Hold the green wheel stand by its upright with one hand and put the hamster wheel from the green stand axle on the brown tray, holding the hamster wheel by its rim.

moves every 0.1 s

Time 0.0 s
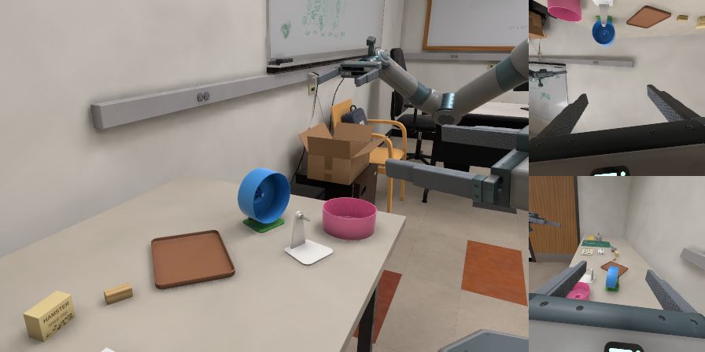C519 R554532564436518425424502565128e670564621 L553537388439507579423520439128e669570346

R501499500 L501499500
R501502500 L501501500
R501508500e499509499 L501508501e499508500
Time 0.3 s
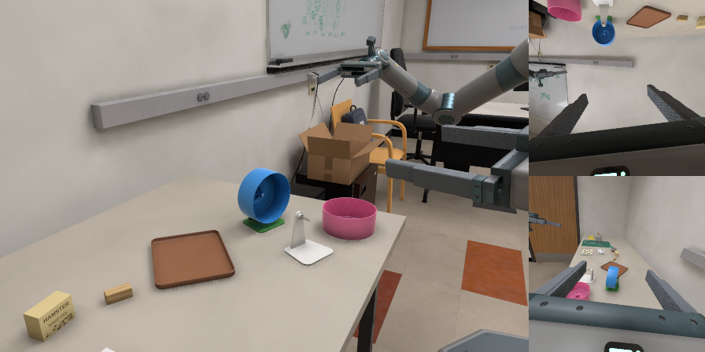C519 R554532564436518425424502565128e670564621 L553537388439507579423520439128e669570346

R502517501e500518499 L502517501e499517500
R502526501e500526499 L502526501e500526501
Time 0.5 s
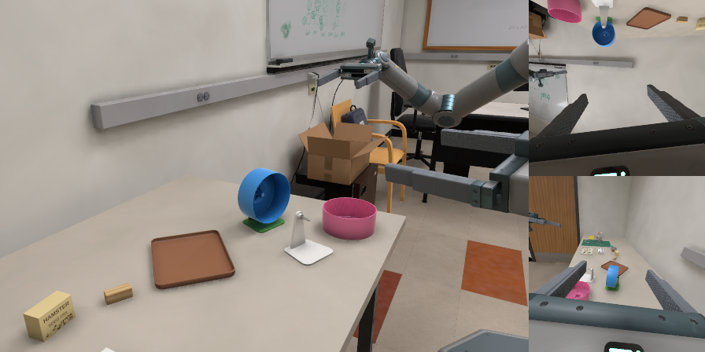C519 R554534564436518425424502565128e670566620 L553540388439507579423520439128e669572346

R501531501e501529499 L501530500e500529502
R501529500e500528499 L501529500e500528501
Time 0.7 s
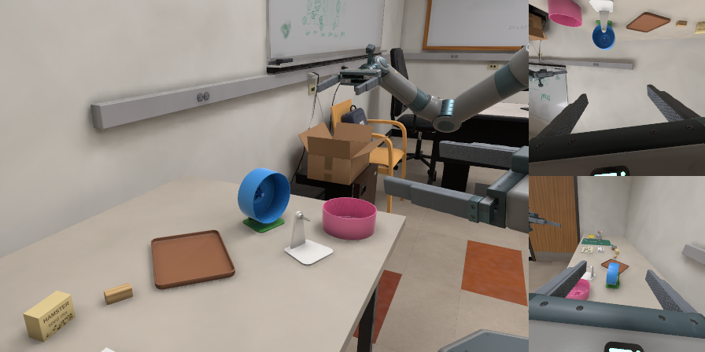C519 R554539564436518425424502565128e670571620 L553545388439507579423520439128e670577347

R501527500e500527499 L501527500e499527500
R502525500e499527500 L502525501e499526500
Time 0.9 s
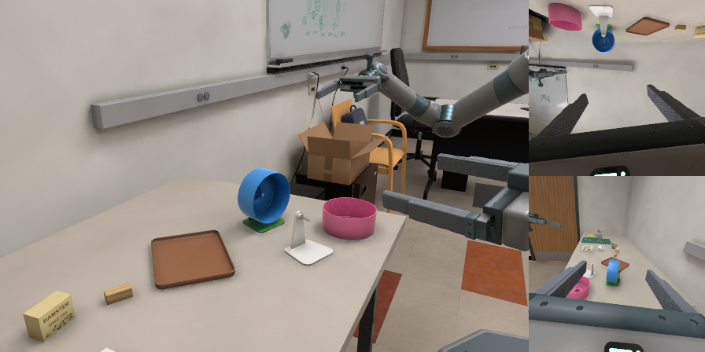C519 R554544564436518425424502565128e670575620 L553550388439507579423520439128e670581347

R502526501e499527500 L502525501e499527500
R501523501e498526500 L501522501e498526498
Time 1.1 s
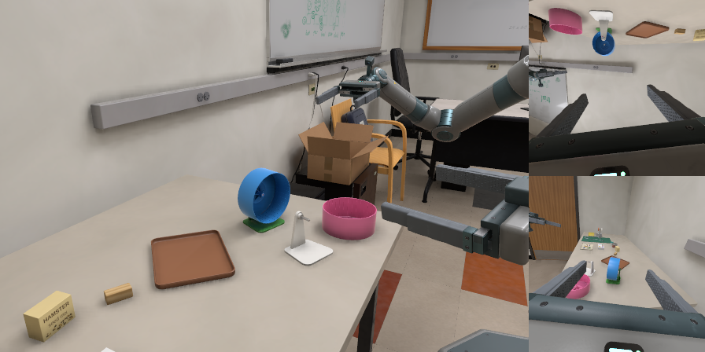C519 R554549564436518425424502565128e670580620 L553554388439507579423520439128e670586347

R501516501e497521501 L501516500e497520497
hold
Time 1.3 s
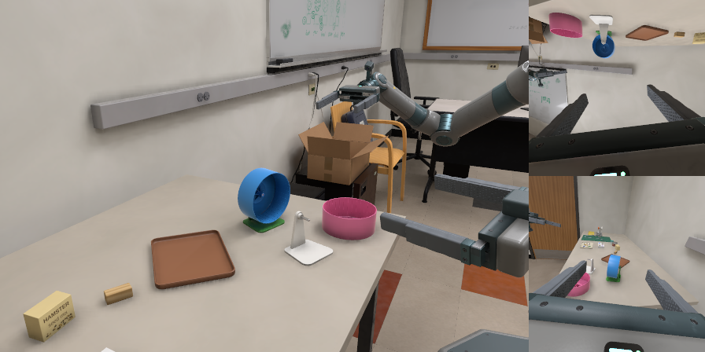C519 R554552564436518425424502565128e670584620 L553557388439507579423520439128e669590347

hold
hold
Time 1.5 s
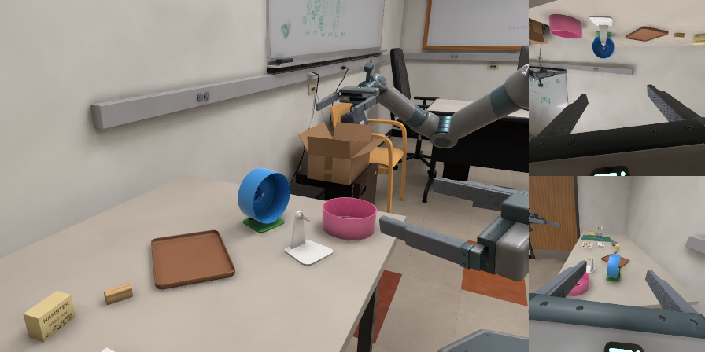C519 R554553564436518425424502565128e670585621 L553558388439507579423520439128e669591346

hold
hold
hold
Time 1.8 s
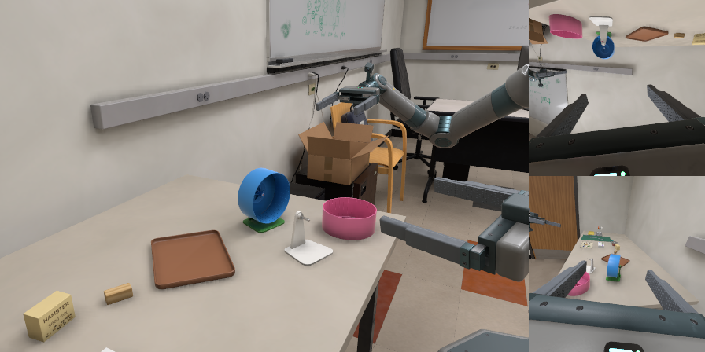C519 R554553564436518425424502566128e670585621 L553558388439507579423520439128e669591346

R497500497499501498460 L498500506498499502460
R493501493498503495460 L495501514495499503460
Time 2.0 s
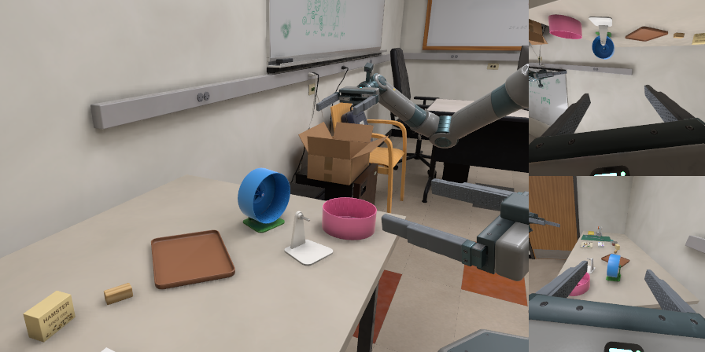C519 R553553564436518426425503566108e669585621 L553558389439507579423519439102e669591346

R485502488496506490460 L489502525491498506460
R479503483494509485479 L485503535488498508460
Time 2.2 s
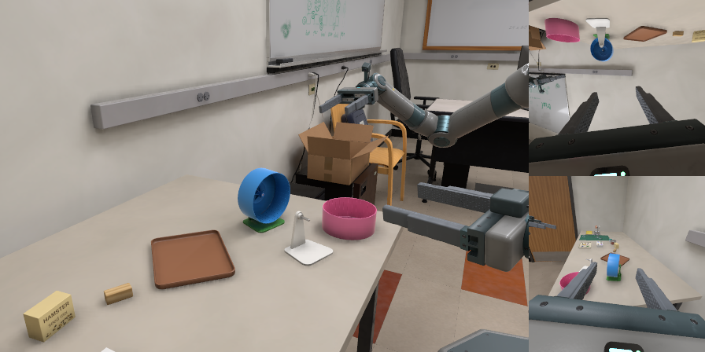C519 R551553562434520427428509568073e668584620 L550559393438510578423513437065e668591346

R475503480493510482500 L482504541486497510460
R474504479492511481500 L482505545485496510486
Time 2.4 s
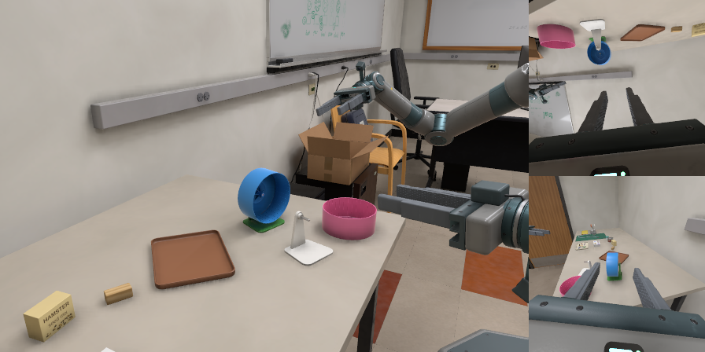C519 R546554558433524430433520572072e664583620 L547560400436512576424503435035e666591346

R473504478492511481500 L482505546484496510500
R474504478492512481500 L483505547484496510500
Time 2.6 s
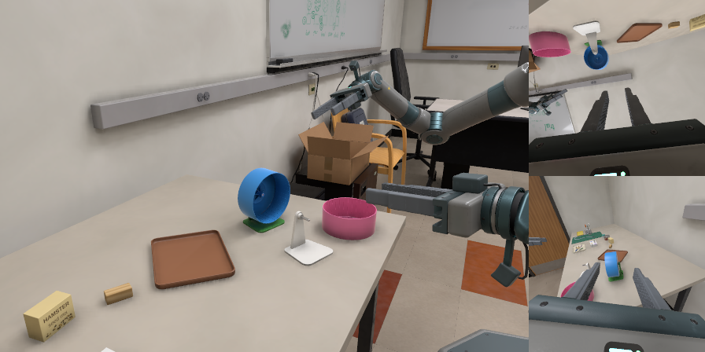C519 R541555555431529433440530574072e659581618 L544561408433516573426493434036e664590346

R474505478492511481500 L483504547484496511500
R474505478492511481500 L483505547484496511500
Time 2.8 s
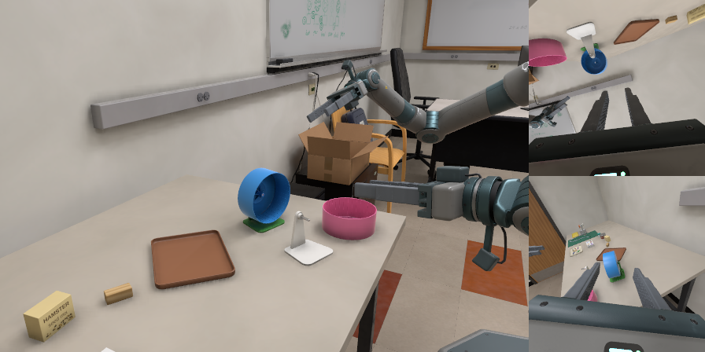C519 R537556551430533436449540576072e654579616 L541562416431518570428483433036e660588345

R474506479493511481500 L483505547484497511500e468500504
R474505479493511481500 L484505548484497511500
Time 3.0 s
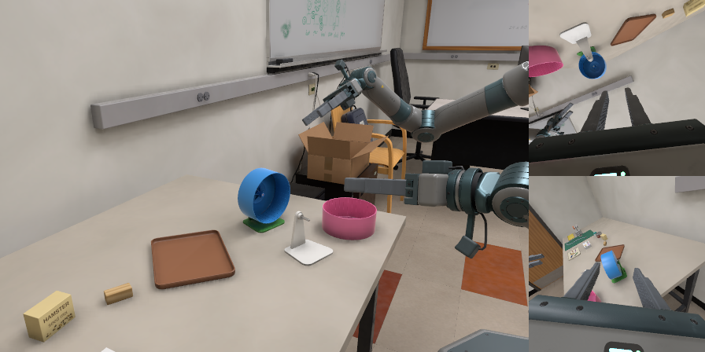C519 R532557547431538439459548577072e648578613 L538563424428520567430472434036e656588345

R474507479493512481500 L484505548485497510500
R475507478492512481500 L484505548485496510500e458526535
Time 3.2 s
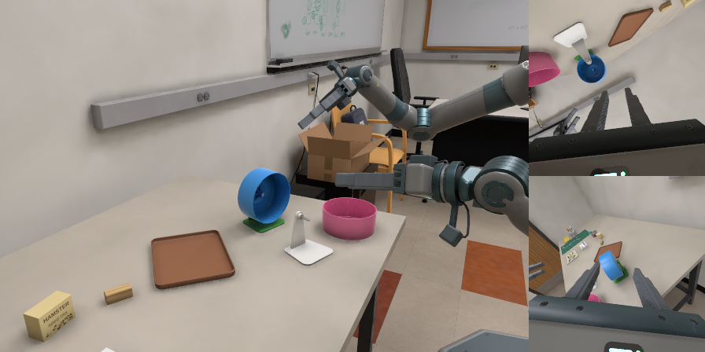C519 R528559544431543442470556577072e642576609 L535564431426521564433462436036e650590347

R475508478492512481500 L484505549485496510500e457536549
R476508478492511481500 L484505549484496511500e458543562
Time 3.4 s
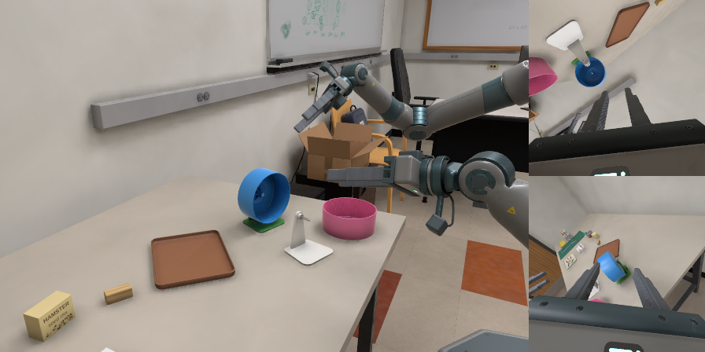C519 R523560540433548444481562576072e637574605 L532566439423522560438453438036e643595354

R476510479493511481500 L484505549484496511500e461541567
R477511479493511481500 L484506549484497510500e464533564
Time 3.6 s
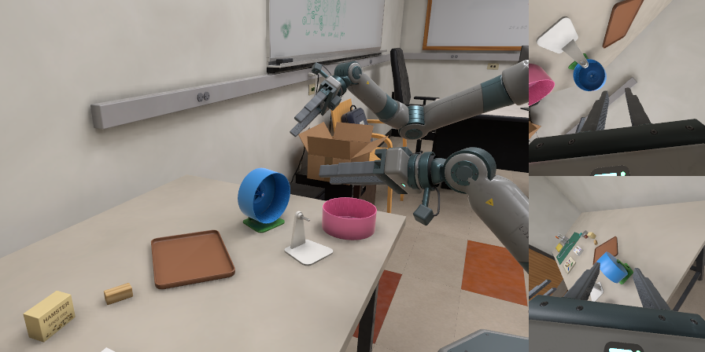C519 R519562536435553446493567574072e631572601 L529567447420523556442443441036e636602365

R477512478493511481500 L485507549484497510500e468525558
R478513478492511481500 L485507548484497510500e471519553
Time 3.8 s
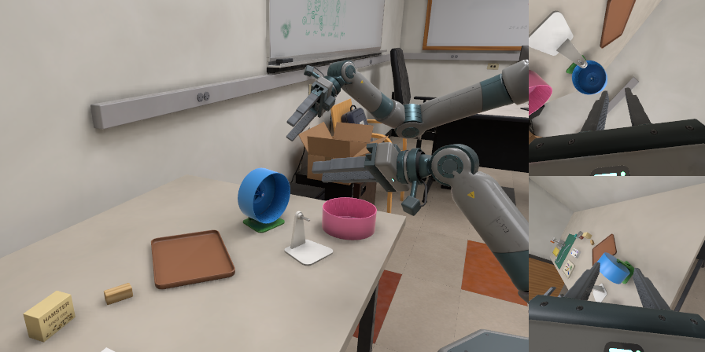C519 R515564533438558447505570571072e626569596 L526568455418523553447435446036e631607375

R478515479492511481500 L485509547485496510500e475516551
R479518480493511481500 L485509546485496510500
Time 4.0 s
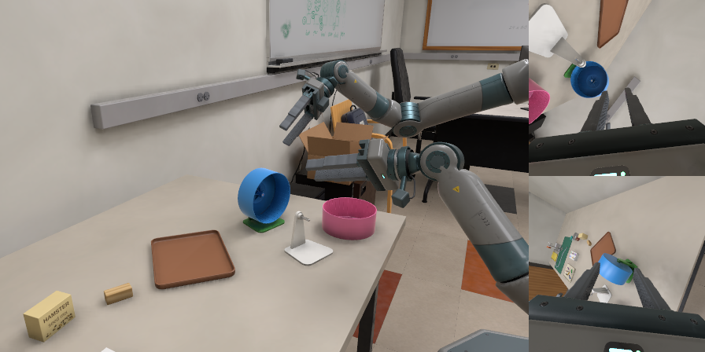C519 R511567529441562448518572567072e622567591 L523570463416523549452427451036e627610384

R480520481493511481500 L485511545485496510500
R483522481493511481500 L484513543484497510500
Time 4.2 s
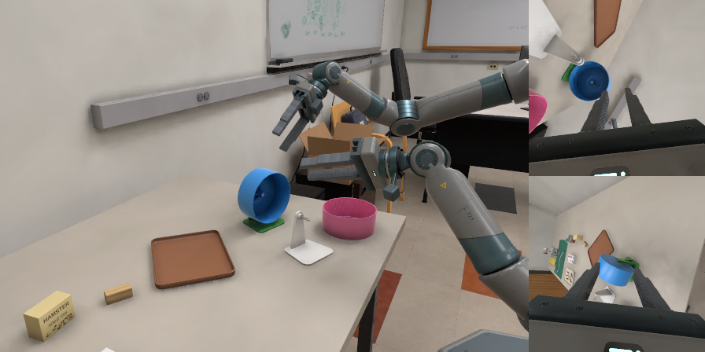C519 R507571526446566449530572562072e617564585 L520572470413522545457421456036e624612392

R486524483493511482500 L483517539484497510500
R489525485493511483500 L483519534485497510500
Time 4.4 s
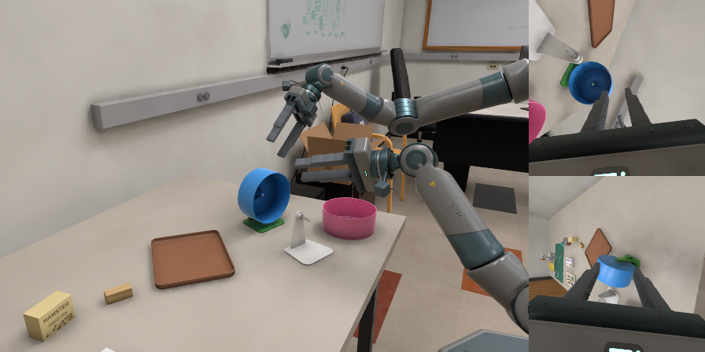C519 R505575523450570449541571557072e614562580 L517575477411521541463415463036e622614399

R493521490495509486500 L486517524489498508500
R496516493496506490500 L490514515492498506500e499503514
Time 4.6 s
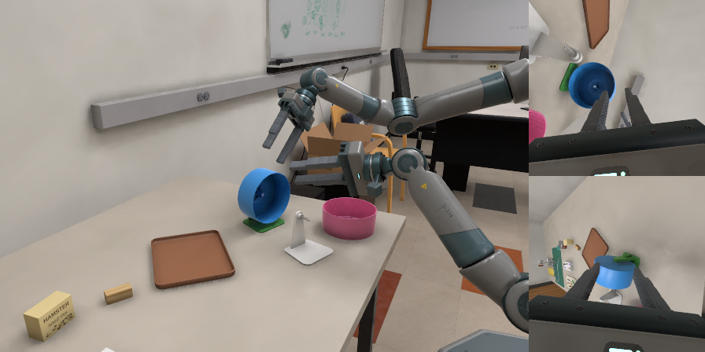C519 R503579521453572449550569552072e612561576 L515578481410519539467411469036e622616405

L495508507e499501505
Le498500502
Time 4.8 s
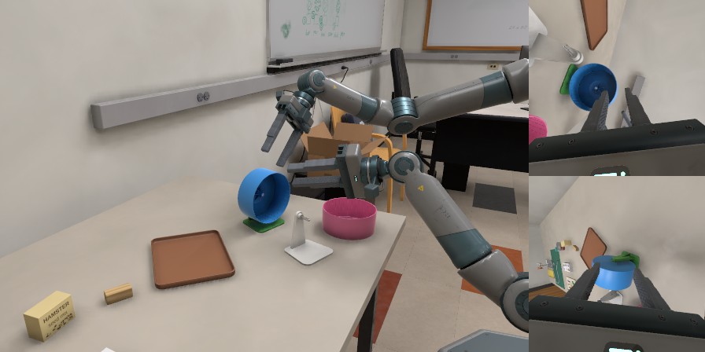C519 R503580520454573449553568551072e611560575 L514580482409518538469409470036e622616406

R501500500500501500500
hold
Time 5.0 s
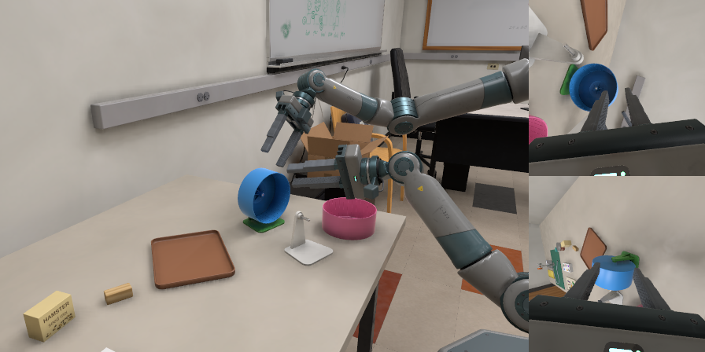C519 R503580520454573449553568550072e611560575 L514580482409518538470409471036e622616406

hold
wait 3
R502497501 L502497500
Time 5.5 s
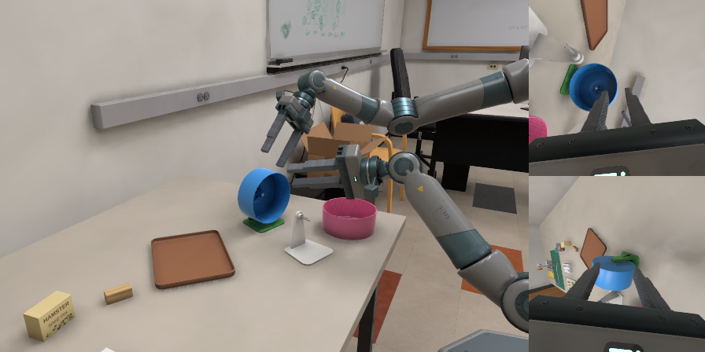C519 R503580520454573449553568550072e611561575 L514580482409518538469409470036e622616406

hold
hold
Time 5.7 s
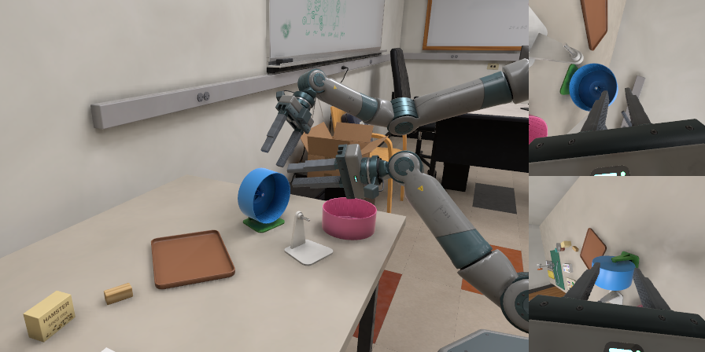C519 R503580521454573449553568550072e611560575 L514580482409518538469409470036e622616406

hold
R502499500
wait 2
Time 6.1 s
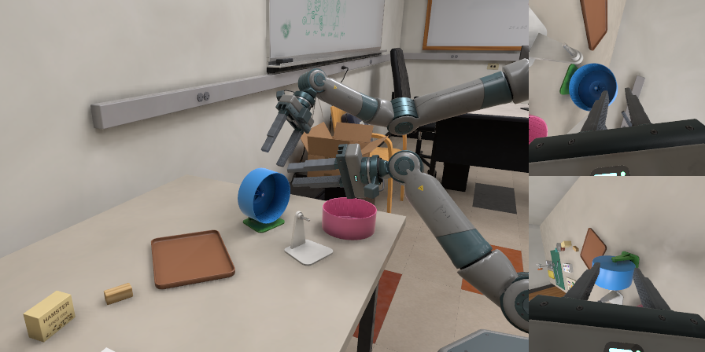C519 R503580521454573449553568550072e611561575 L514579482409518538469409471036e622616406

R497507495 L492502504
R492516488 L482504508
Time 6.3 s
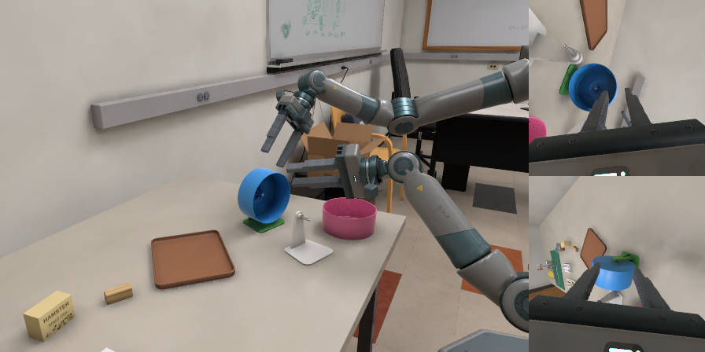C519 R502581520454573449553568550072e611561575 L513580482409518538470409471036e622616406

R485528479 L470507513
R480535475 L463508515499501500500e477490516
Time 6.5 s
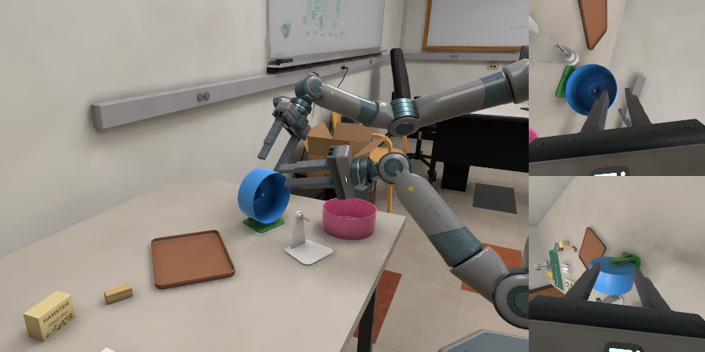C519 R499586516454573449553568550072e610561571 L507581485409518538469409471036e620615408

R479536475500500500500 L463508516e477489515
R480533477 L467505514e478489514
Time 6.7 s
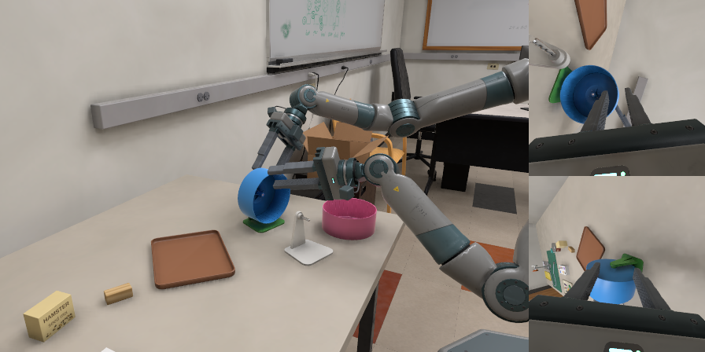C519 R496593512455573449553568550072e609560565 L501583487410519538469409471036e616614411

R484527480 L473504512e482491514
R487521484 L478503510e485493512
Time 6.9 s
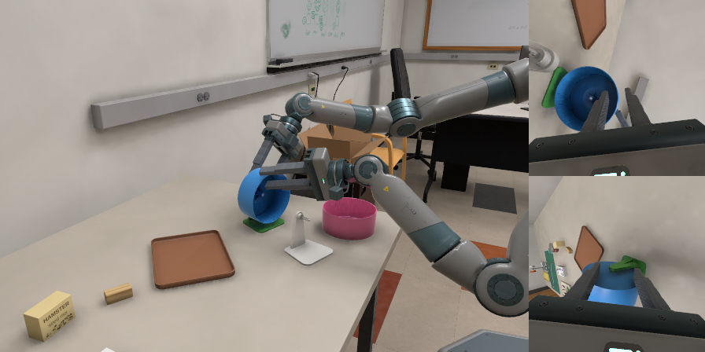C519 R493597508455573449553568550072e607559560 L496584489410519538469409472036e613612413

R491515488 L483502509e488494510
R494511492 L487502507e490495508
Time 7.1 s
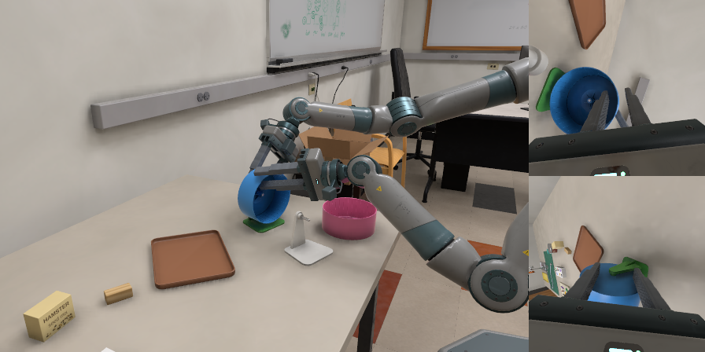C519 R491600506455573449553568550072e606557556 L493584491410519538469409472036e611611415

R497507496 Le493497506
hold
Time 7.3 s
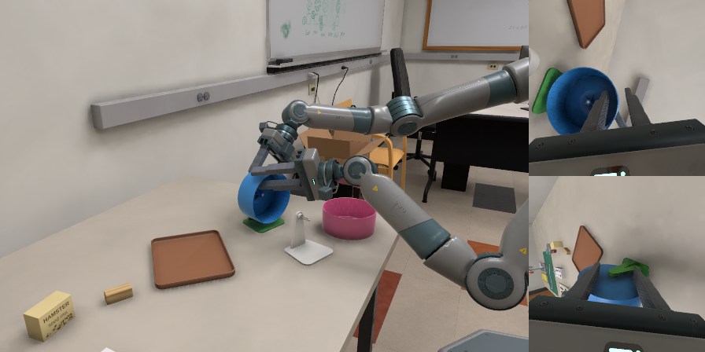C519 R490602506455573449553568550072e605557554 L491585491410519538469409472036e610611416

hold
R502498500500500500460
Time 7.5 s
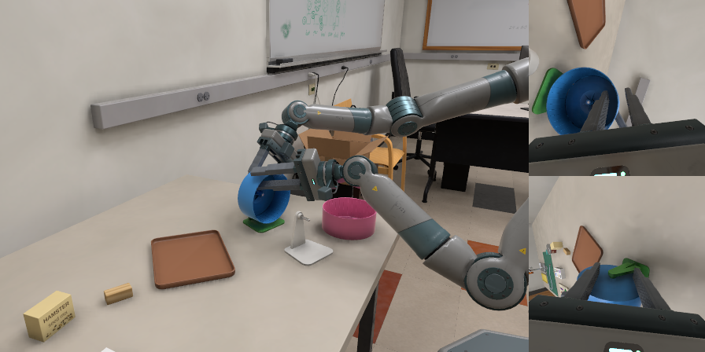C519 R490602506454573449553568550072e605557554 L491585491410519538469409472036e610611416

R502498500500500500460
R502498500500500500464
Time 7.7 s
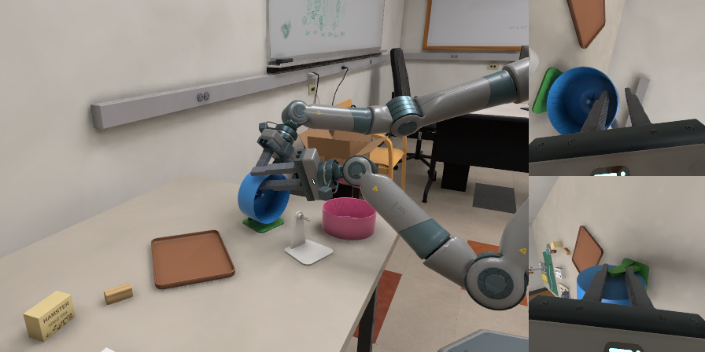C519 R490601505454573449553568550035e605556553 L491585491410519538469409472036e610611416

hold
R502503501 L500499501500500500464
